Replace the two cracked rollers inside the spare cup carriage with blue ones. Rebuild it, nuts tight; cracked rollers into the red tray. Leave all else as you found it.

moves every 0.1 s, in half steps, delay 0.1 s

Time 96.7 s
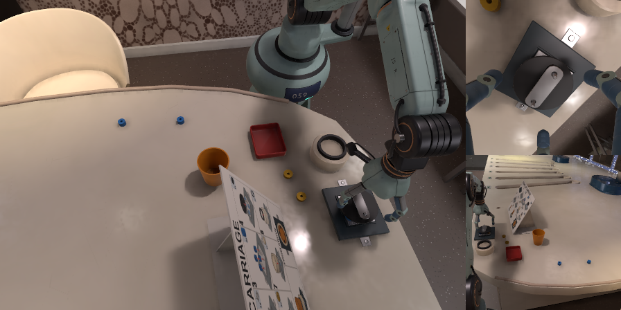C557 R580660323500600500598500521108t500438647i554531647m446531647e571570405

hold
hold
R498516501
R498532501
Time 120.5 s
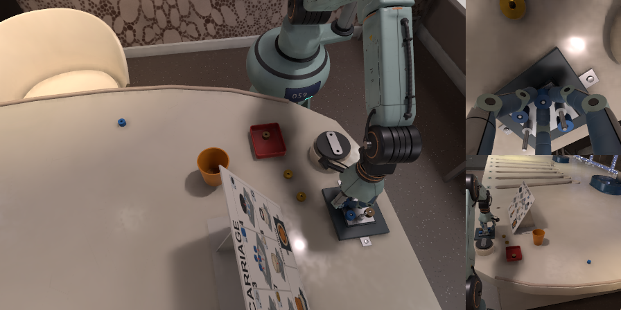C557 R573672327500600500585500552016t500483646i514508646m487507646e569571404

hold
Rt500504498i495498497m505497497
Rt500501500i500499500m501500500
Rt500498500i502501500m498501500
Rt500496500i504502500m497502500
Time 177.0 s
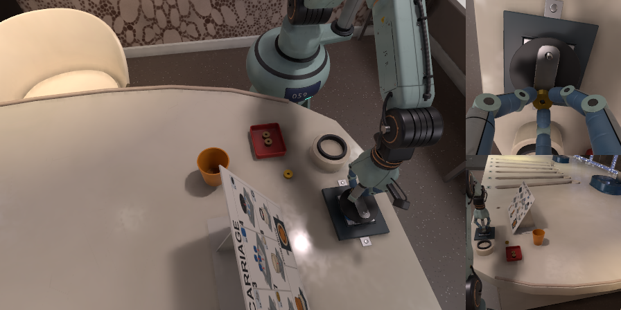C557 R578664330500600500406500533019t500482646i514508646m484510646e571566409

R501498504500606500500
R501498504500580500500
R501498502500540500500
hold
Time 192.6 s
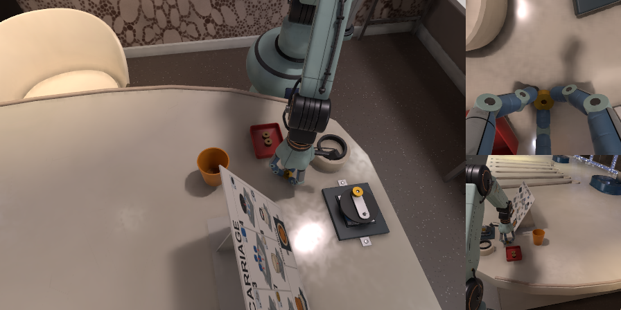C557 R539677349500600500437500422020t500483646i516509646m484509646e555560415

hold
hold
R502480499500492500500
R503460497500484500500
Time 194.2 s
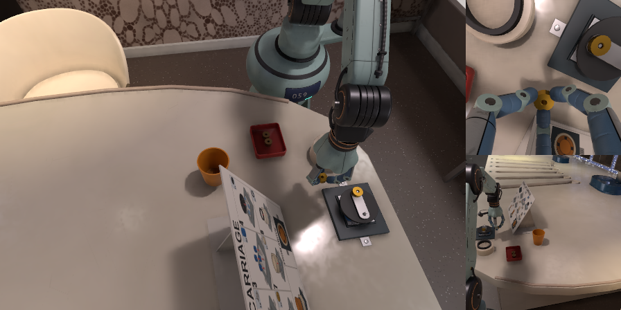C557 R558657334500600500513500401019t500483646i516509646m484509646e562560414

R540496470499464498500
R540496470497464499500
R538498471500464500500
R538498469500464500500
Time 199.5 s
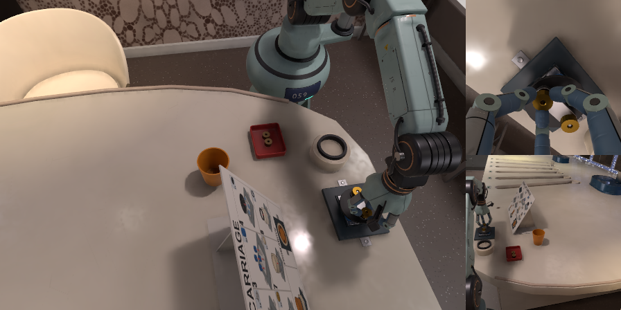C557 R580664316500600499457501590021t500482646i516508646m483508646e572578399

hold
Rt500498500i502501500
Rt500498500i502501500
R503500501500498500500i502501500m500501500
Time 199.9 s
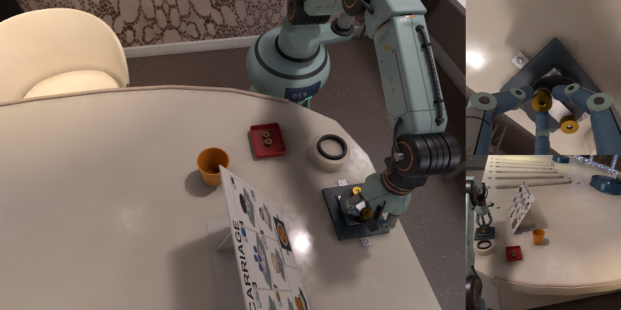C557 R580665316500600499457501590028t500477646i519510646m480510646e572578399

R502498499500484500500m500502500
R500496500501466502500
R500496500501438502500
R500498500500412500500
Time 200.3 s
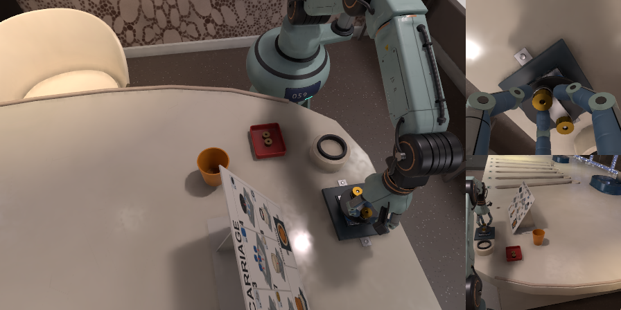C557 R580664316500600500434500575031t500476646i520511646m480512646e572578399

R500500500500400500500i501501500
R500500500500396500500
R500500500500398500500
R500500500500400500500
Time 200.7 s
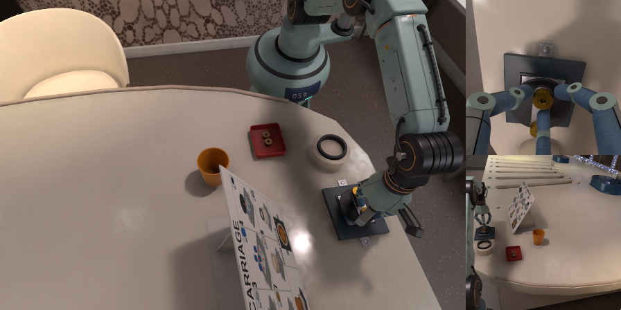C557 R580664316500600500400500508031t500476646i521512646m480512646e572578399

R500500500500398500500
R500500500500398500500
R500502500500398500500
R500500500500398500500
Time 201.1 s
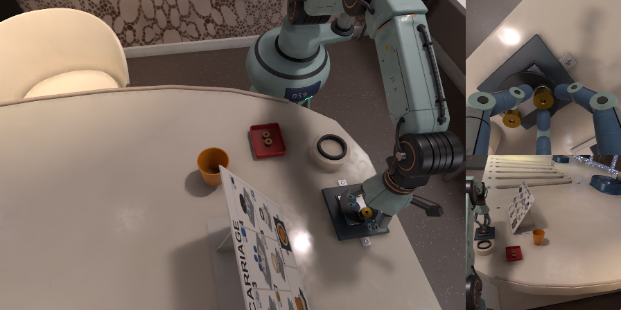C557 R580664316500600500418500443031t500476646i521512646m480512646e572578399

R500500500500398500500
R500500500500400500500
R500500500500400500500
R500500500500398500500
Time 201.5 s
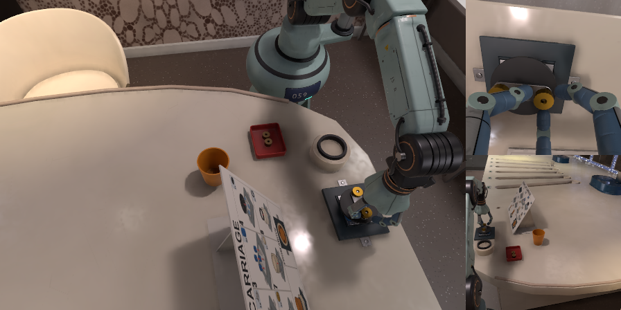C557 R580664316500600500491500400031t500476646i521512646m480512646e572578399

R500500500498396501500
R500500500498396501500
R500500500500398500500
R500500500501398502500
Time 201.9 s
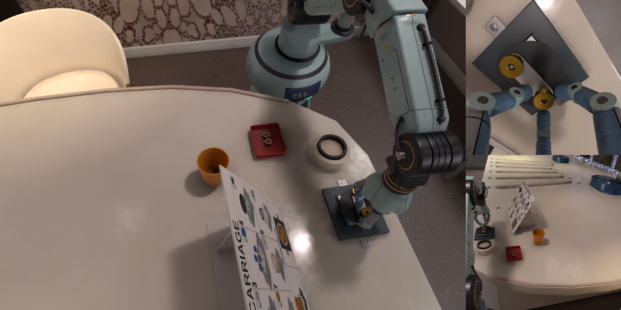C557 R580664316500600500557499417031t500476646i521512646m480512646e572577400

R500500500501398502500
R500500500500396500500
R500502500500398500500
R500500500498400501500
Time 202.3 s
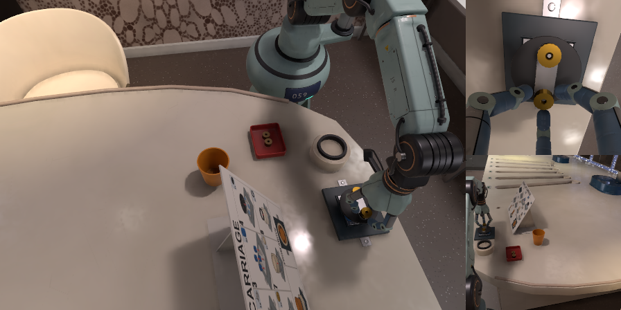C557 R580664316500600500600500491031t500476646i521512646m480512646e572578399

R500500500498398501500
R500500500500396500500
R500500500500396500500
R500500500500398500500
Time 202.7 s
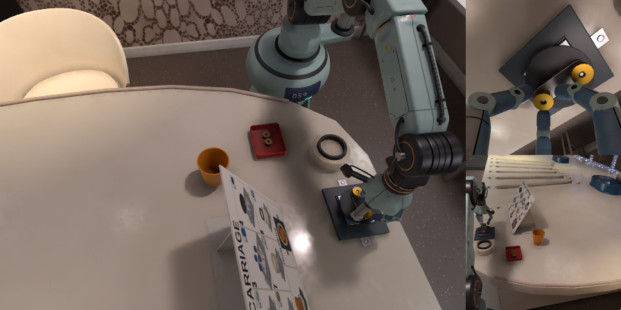C557 R580664316501600500577500564031t500476646i521512646m480512646e572578399

R500500500498398501500
R500500500498406501500
R500500500500442500500
R500500500500480500500
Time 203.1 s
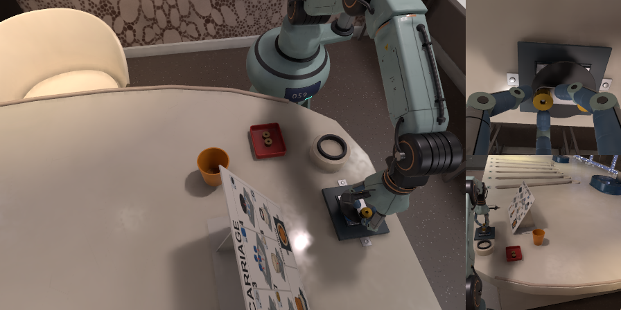C557 R580664316501600500524500597031t500476646i521512646m480512646e572578399

hold
Rt500504500i497498500m503498500
hold
Rt500504500
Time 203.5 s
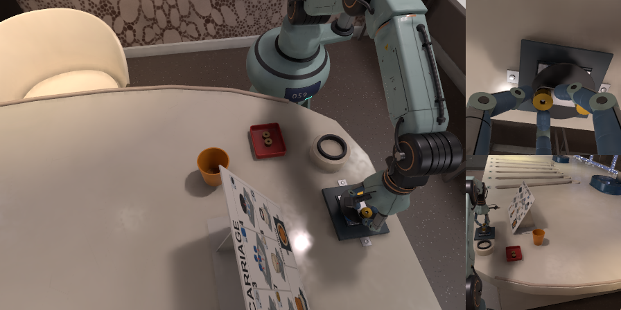C557 R580664316500600500522500597027t500479646i519511646m482511646e572578399

Rt500504500i497498500m503498500
Rt500504500i497498500m503498500
Rt500499500i497498500m503498500
Rt500499500i496498500m499500500
Rt500504499i498499499m503498499
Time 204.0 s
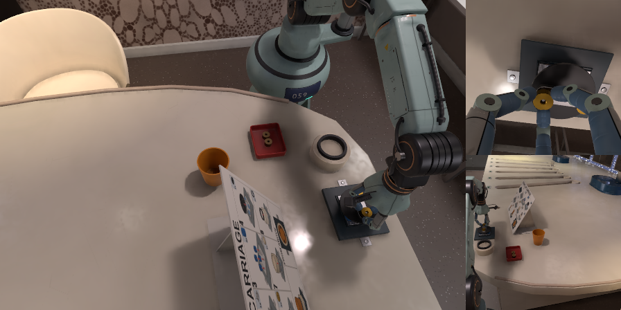C557 R580664316500600500523500597022t500480647i516509647m483510647e572578399

Rt500510496i491495495m510494495
Rt500513495i487493493m515492493
R500500500500506500500
R500500500500544500500m513492493
R500500500500584500500
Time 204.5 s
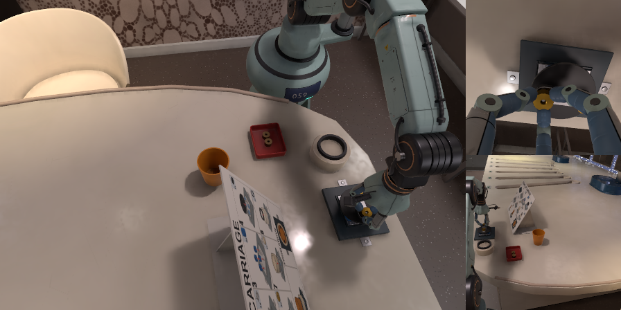C557 R580664316500600500536500593019t500483646i515508646m485510646e572578399

R500500500502602499500t500511495i487493493m513491493
R500500500502606499500t500512494i485492492m515490491
R500500500500606500500t500514493i483491490m517489490
R500500500500604500500i482491490m518488489
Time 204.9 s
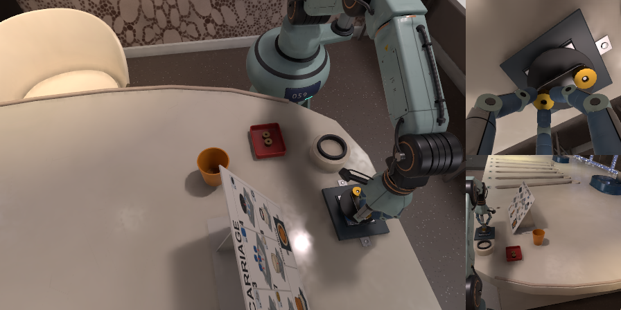C557 R580664316500600500592500540019t500483646i515508646m485510646e572578399

R500500500500604500500t500514493
R500500500502604499500
R500500500502604499500
R500500500500604500500
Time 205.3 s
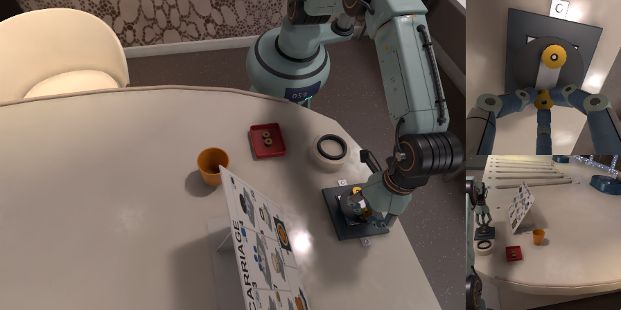C557 R580664316500600500596500472018t500483646i515508646m485510646e572578399

R500500500500606500500
R500500500500606500500
R500500500500602500500
R500500500499604498500
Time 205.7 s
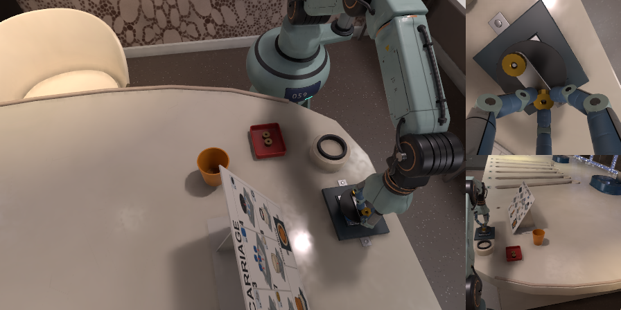C557 R580664316500600500537500407018t500483646i515508646m485510646e572578399

R499500498499604498500
R499500498500604500500
R500500500500604500500
R498500501500606500500
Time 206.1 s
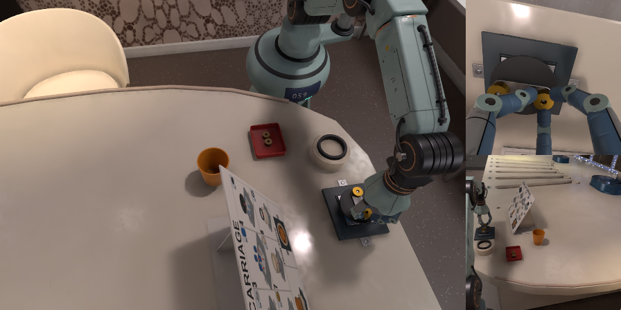C557 R580664316500600500459500409018t500483646i515508646m485510646e572578399

R498500501499604498500
R498500501499606498500i481492490m517489490
R498500501500604500500
R498500501502604499500
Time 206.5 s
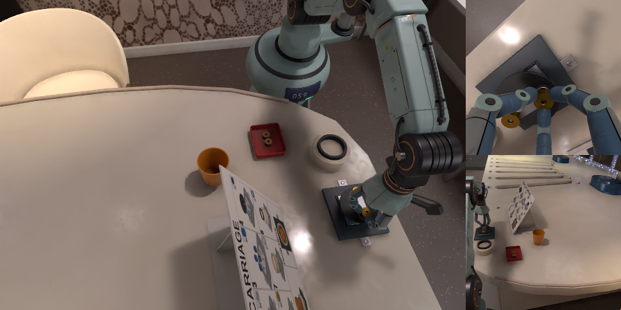C557 R580664316500600499410500456018t500483646i515508646m486509646e572577400

R498500501502606499500
R498500501500604500500
R498500501500606500500
R498500501500606500500
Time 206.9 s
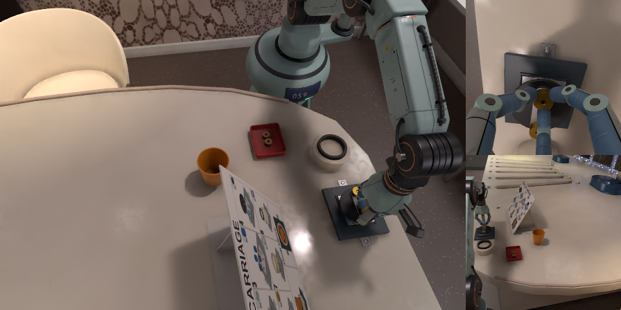C557 R580664316500600500410500543018t500483646i515508646m485509646e572578399

R498500501500604500500
R500500500500596500500
R500500500500560500500
hold
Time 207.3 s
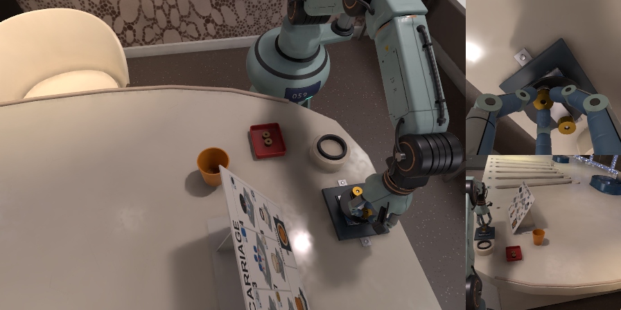C557 R580665316500600500455500589018t500483646i515509646m485509646e572578399

Rt501513494i485494492m515491491
R498500501500500500500t501510495i488496494m512492493
Rt500508497i490497496m509494496
Rt500503499i497499499m504498499
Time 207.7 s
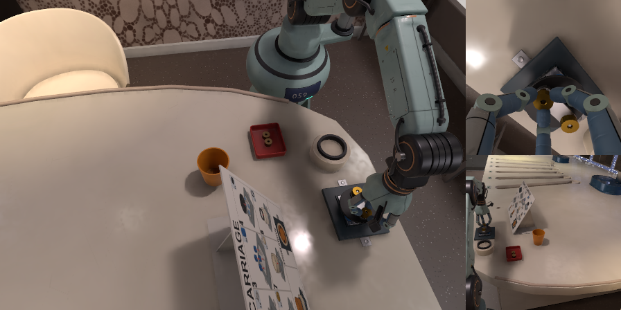C557 R580664316500600500456500590019t500483646i515509646m484509646e572578399

Rt500499500i501500500m500501500
R500500500t500497500i503501500m498502500
Rt500496500i504502500m497502500
hold
Rt500497500
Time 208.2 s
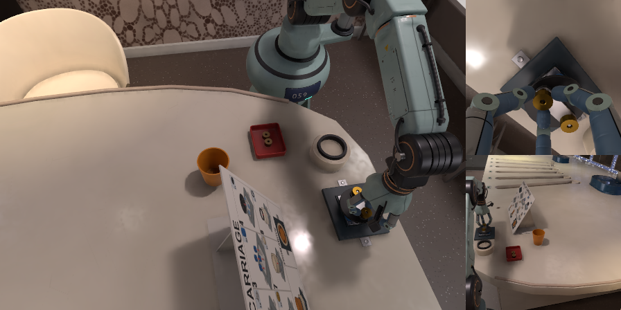C557 R580664316500600500456500590027t500478647i518511646m481511647e572578399

Rm498501499
Ri501501501m499501500
Ri501501500m499500500
R500500500500498500500i501501500
R500498500500484500500
R500498500500466500500
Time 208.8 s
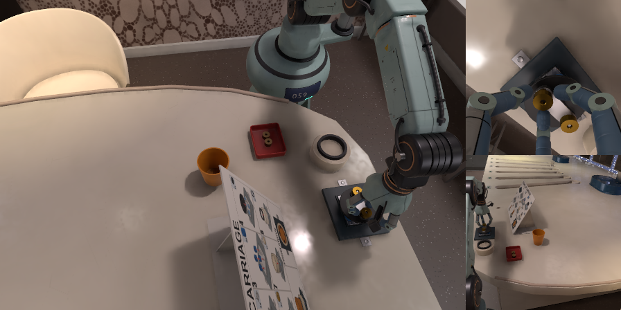C557 R580664316500600500454500589031t500477647i520512646m480512647e572578399

R500500500500438500500
R500500500500410500500
R500500500500400500500
R500500500500398500500
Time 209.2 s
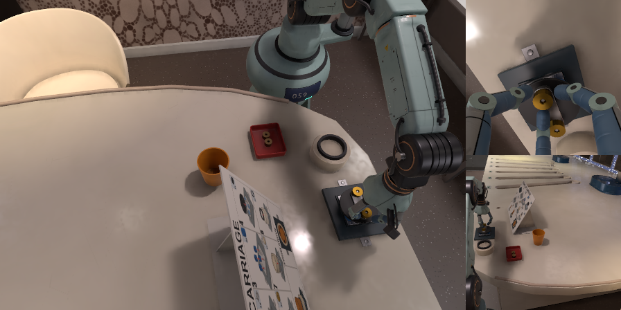C557 R580664316500600500415500553031t500477647i520512646m480512647e572578399

R500500500500398500500
R500500500498398501500
R500500500498396501500
R500500500500398500500
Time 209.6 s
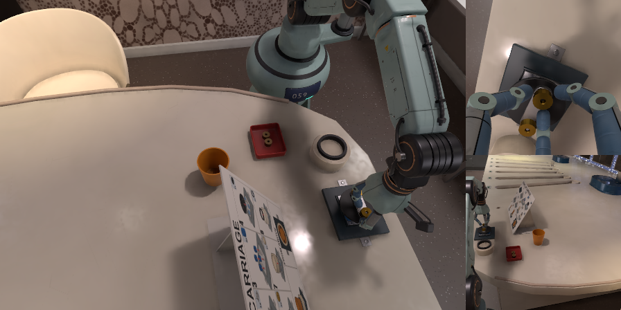C557 R580664316500600499403500477031t500477647i520512646m480512647e572578399

R500500500500398500500
R500500500500396500500
R500500500500400500500
R500500500501398502500
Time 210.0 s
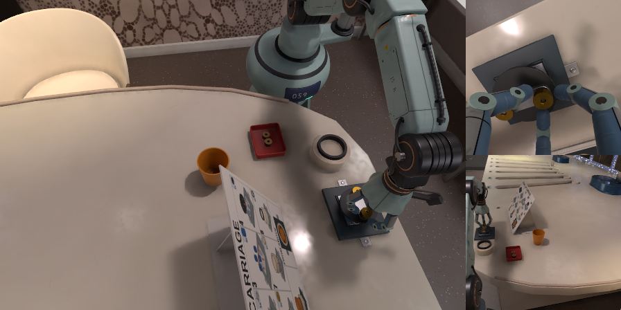C557 R580664316501600500447500415031t500477647i520512646m480512647e572578399

R500500500501398502500
R500500500500398500500
R500500500500398500500
R500500500500398500500
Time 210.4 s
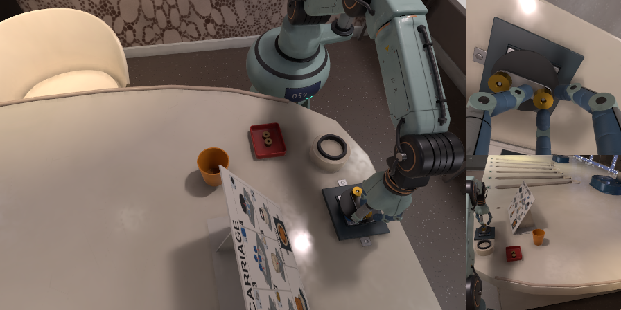C557 R580664316500600500522500402031t500477647i520512646m480512647e572578399

R500500500500398500500
R500500500500400500500
R500500500498398501500
R500500500498396501500
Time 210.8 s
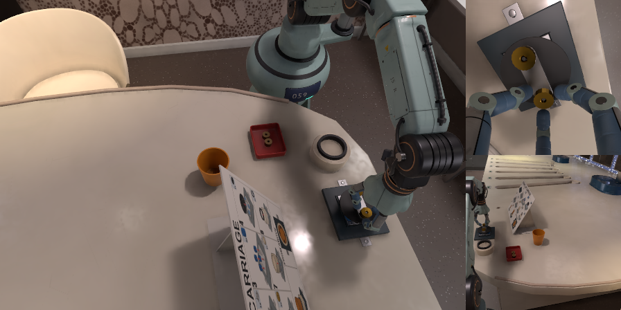C557 R580664316500600500578500437031t500477647i520512646m480512647e572578399

R500500500500398500500
R500500500500398500500
R500500500500398500500
R500500500499396503500
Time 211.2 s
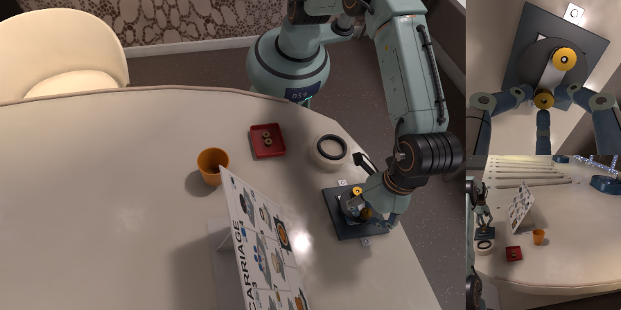C557 R580664316501600500598499521031t500477647i520512646m480512647e572578399

R500500500498400501500
R500500500500400500500
R500500500500398500500
R500500500500406500500
